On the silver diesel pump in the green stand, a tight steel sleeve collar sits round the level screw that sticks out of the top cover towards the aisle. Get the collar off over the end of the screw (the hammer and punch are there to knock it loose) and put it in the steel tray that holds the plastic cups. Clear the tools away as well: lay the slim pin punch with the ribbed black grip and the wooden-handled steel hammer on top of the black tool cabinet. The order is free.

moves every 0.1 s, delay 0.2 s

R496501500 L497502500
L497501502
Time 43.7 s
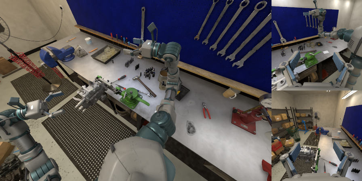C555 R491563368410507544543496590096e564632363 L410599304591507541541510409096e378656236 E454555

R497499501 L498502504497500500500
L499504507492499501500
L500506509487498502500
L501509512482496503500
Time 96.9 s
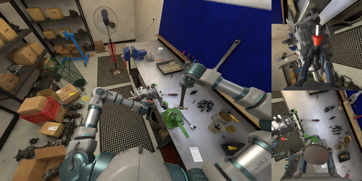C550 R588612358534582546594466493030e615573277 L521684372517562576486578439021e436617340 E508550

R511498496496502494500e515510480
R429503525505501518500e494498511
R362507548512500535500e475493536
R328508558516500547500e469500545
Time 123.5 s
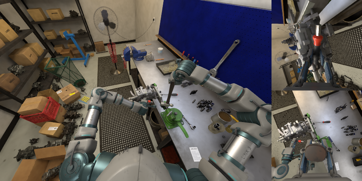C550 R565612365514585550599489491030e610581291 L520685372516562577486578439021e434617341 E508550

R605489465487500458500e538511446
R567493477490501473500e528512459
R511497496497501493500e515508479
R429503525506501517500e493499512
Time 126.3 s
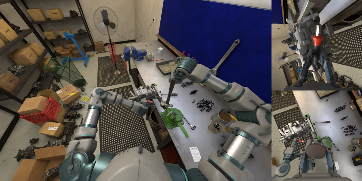C550 R565609365514585551599489491030e609582291 L520685372516562577486578439021e434617341 E508550

R605490465486500459500e539511446
R568493477490501473500e530512458
R511497496497501493500e515508479
R428503525506501518500e493499512
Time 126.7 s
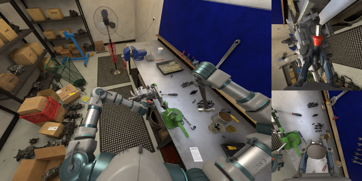C550 R607605352557573537580440497030e620582277 L520685372517562577486578440021e434617340 E508550

R362508548512500535500e472495539
R327509559516500546500e463502548
R343507552515499545500e472513537
R445499517507499519500e510511497
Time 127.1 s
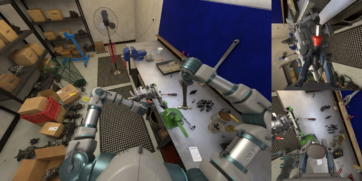C550 R571609363527585545596474491030e610580288 L519685373516562577486578439021e432617341 E508550

R543491485499499495500e546506460
R559491480498499494500e552508455
R537497488497499495500
R544496488495499487500
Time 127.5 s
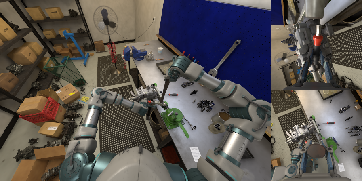C550 R560608366511585552599494490031e607581294 L521685371518562576486578439021e436617340 E509550

R576493479492500474500
R603491468488500462500e542506445
R606490465486501460500e540509444
R568493477490501473500e530511458
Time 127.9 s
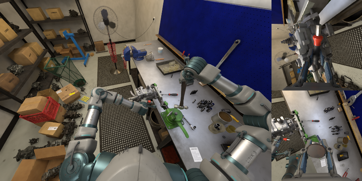C550 R585606359534583545594466492031e614582285 L520685371517562576486578439021e435617339 E508550

R510497496497501493500e516508479
R428503525506500518500e493499511
R362508548511500535500e471496539
R328510558515500545500e462502548
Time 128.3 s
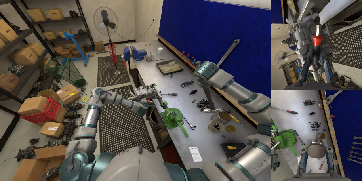C550 R604604353554576537583444495030e619582277 L519685373516562577486578439021e433617341 E508550

R343507552515500544500e472513537
R445499518507499519500e510511498
R544492485499498494500e546506461
R560490479498499494500e552508456
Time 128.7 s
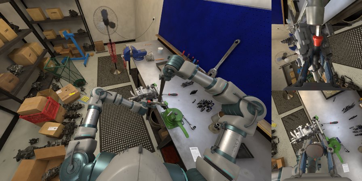C550 R544609371505585552599501490036e601582299 L520685371517562576485578440021e435617339 E508550

R530497490498500497500e533508471
Re519505483
hold
hold
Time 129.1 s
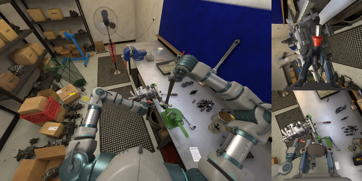C550 R562606366511585551599493491031e608582293 L519685372516562577486578439021e434617341 E508550

hold
hold
hold
R500499502
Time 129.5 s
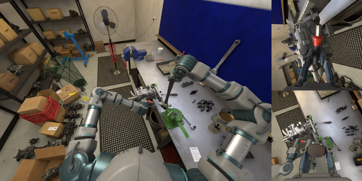C550 R561607366511585551599493490031e608582293 L520685372517562576486578439021e435617340 E508550

hold
hold
R498498501
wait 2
R506488499501500501500
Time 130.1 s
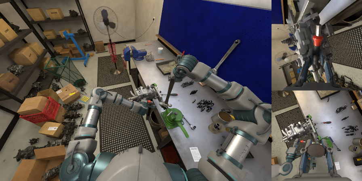C550 R562606366511585551599493490031e609582292 L520685372517562577486578439021e435617340 E508550

R516477497502500502500
R527469497503500503500
R535468501504500504500
R542478511504500503500 L496502502
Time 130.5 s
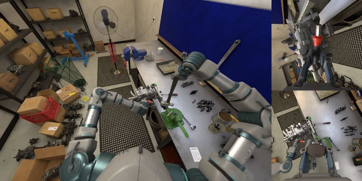C550 R567600364509585552599495490031e611582289 L520685372517562576486578439021e435617340 E508550

R545492522
R546502529501500501500
R545504531e516513485
R544505531e513511488
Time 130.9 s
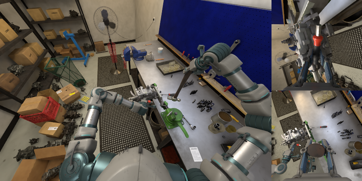C550 R586594370506583555600499490031e616584285 L520685372517562577486578440021e434617340 E508550

R544504530
R543505530
R542509530
R538520527
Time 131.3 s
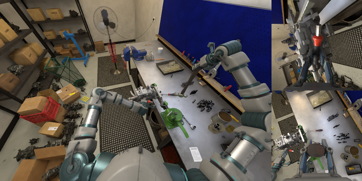C550 R607596382505583555600500491031e616586286 L520685372517562577486578440021e434617340 E508550

R531532522
R518543515
R507551508
R499555503500500500500
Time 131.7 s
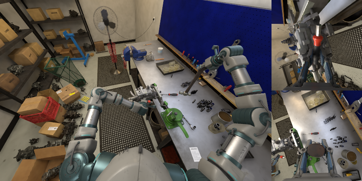C550 R623607392506583555600500490031e613591291 L520685372516562577486578439021e434617340 E508550

R498554500
R497551500
R497549501
R497547501e514520483
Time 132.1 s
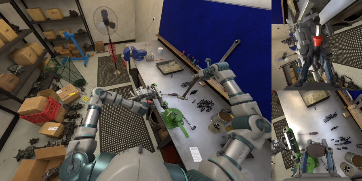C550 R624631393506582557600499490031e620602288 L520685372517562577486578439021e434617340 E508550

R498543500498500500504e512517485
R497533500e510514487
R497523500e509511488
R497516501e509509488
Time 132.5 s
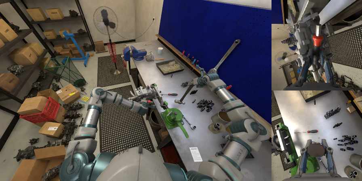C550 R624650393505583556600500491031e623610286 L520685372516562577486578440021e434617340 E508550

R498515500e509507488
R498514501
R497519501
R498525501498501500500
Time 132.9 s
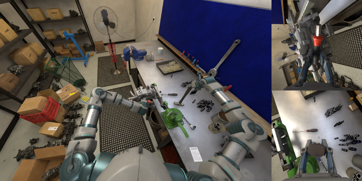C550 R624657393505582556600500491031e623613286 L520685372517562577486578440021e434617340 E508550

R499532502
R500535504495500501500
R500536503
R501537503
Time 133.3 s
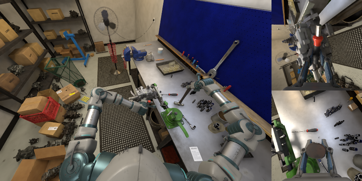C550 R625660395507582557599499490030e624614288 L521684373517562577486579440021e435617342 E508550

R501534504
R499530501497500500500
R499525501497500500490
R500517502
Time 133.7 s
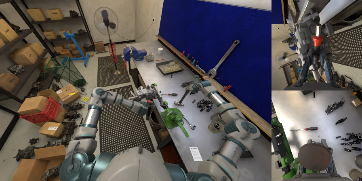C550 R625668395506583555600500490029e623617290 L521684373517562577486579440021e436617342 E508550

R500504502
R498483502
R498460502
R496441502
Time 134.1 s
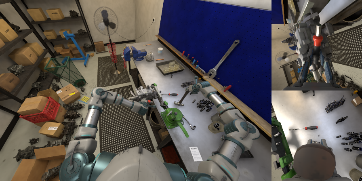C550 R625669394505584553600500490028e623618289 L520685373516562577486578440021e435617341 E508550

R494439499
R494440499
R495442500
R497443502e501478493
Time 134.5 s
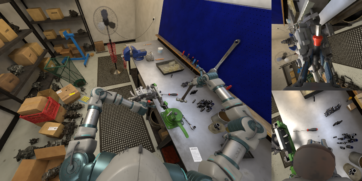C550 R624647393506585553600499490028e621610288 L520685372517562577486578440021e434617340 E508550

R495444501e500478493
R486448494e504480489
R476454487500500499500
R466467480
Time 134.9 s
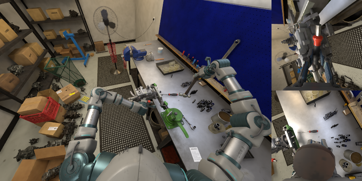C550 R623623392506585552600499490028e617599290 L519685372516562577486578440021e434617340 E508550

R457480474500499499500
R453490471499499498500
R452493471
R451495471499500499500
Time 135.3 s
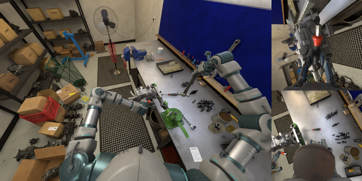C550 R609610382507585553600497490028e619593286 L520685372517562577486578440021e434617340 E508550

R451495471499500499500
R452495471498500498500
R452497473498500498500e509495483
R454505480499500498500e508497486
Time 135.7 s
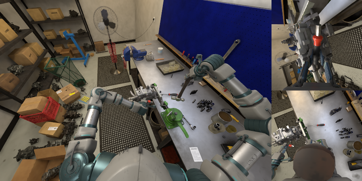C550 R589608369509585552599495490028e620590283 L520685372517562577486578440021e434617340 E508550

R457514488
R464523498
R471527506
R478524508
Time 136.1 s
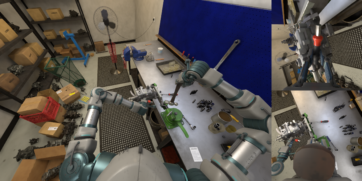C550 R572611361510585552599494490028e618587285 L520685372517562577486578440021e434617340 E508550

R483518506
R490508504499500499500
R495502502
hold
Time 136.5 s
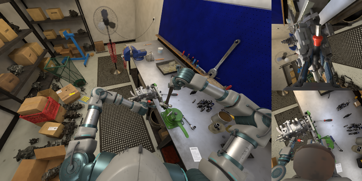C550 R564621363510585552599494491028e614589290 L520685372516562577486578440021e435617340 E508550

hold
hold
hold
R496499502
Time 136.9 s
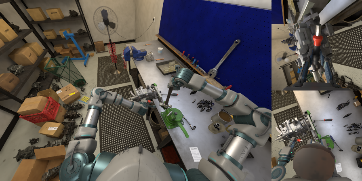C550 R563621363511585551599493490028e614590291 L520685372517562577486578440021e435617340 E508550

hold
hold
hold
R539492490496500486500
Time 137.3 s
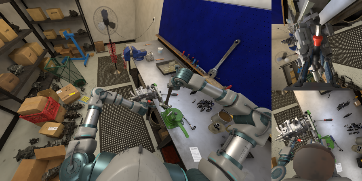C550 R563621363511585551599493491028e614590291 L520685372517562577486578440021e435617340 E508550

R581486478491500472500e536499450
R608486468487500460500e538501443
R605489466486500459500e536509444
R566493478490501473500e528511456
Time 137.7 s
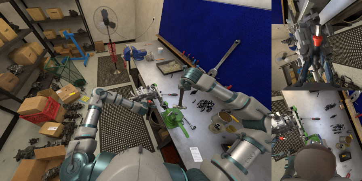C550 R586618357534583545594466492028e619588284 L521685372517562577486578440021e435617340 E508550

R510498496496501494500
R429503525505500518500
R362508547512500534500e472496542
R327510558516500547500e463503550
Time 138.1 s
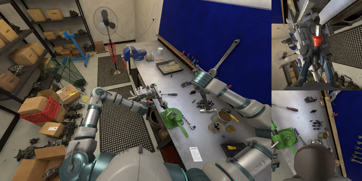C550 R605616351554576537582444496028e623588276 L519685373516562577486578439021e433617341 E508550

R343507552516500547500e472514537
R445499518507499522500e512513495
R545492484498499494490e546505457
R558491479498499493490e551506452
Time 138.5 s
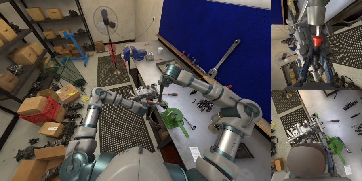C550 R545621369505585553599501489034e605588299 L520685371517562576485578439021e435617339 E508550

R536498488497499495490e534507466
R543496488495499487490e530503464
R576493479491500474490e538504451
R603490469488500462500e541507443
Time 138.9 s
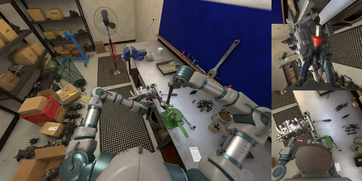C550 R565618363514585550599489491028e612589292 L520685372516562577486578439021e434617341 E508550

R605490465487500460500e538510442
R567493476490501474500
R510498496496501494500
R428503526505501517500
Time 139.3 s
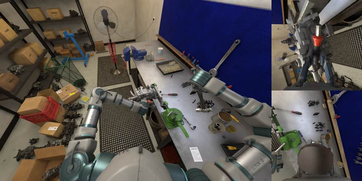C550 R608615350557573538580440496028e623588277 L520685372517562576486578439021e434617340 E508550

R362508548512500534500e472497542
R328510559516500547500e464504549
R343508552516499547500e473515537 L494502503
R444499517507499521500e511513496
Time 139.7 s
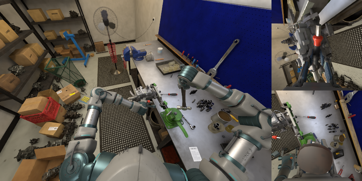C550 R571617361529585545596472491028e613586289 L519685372516562577486578439021e432617341 E508550

R544491484498499494490e545505458
R558491480498499494490e551507452
R536497488498499495490e535507465
R543496488495499487490e531504464
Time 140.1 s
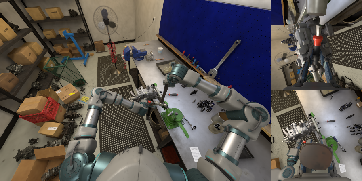C550 R560617364511585551599493489029e610588295 L521685371518562576486578440021e436617340 E509550

R576493479491500474490e538502451
R603491468488500462500e541505443
R605490465487500459500e539510442
R566493477490501474500
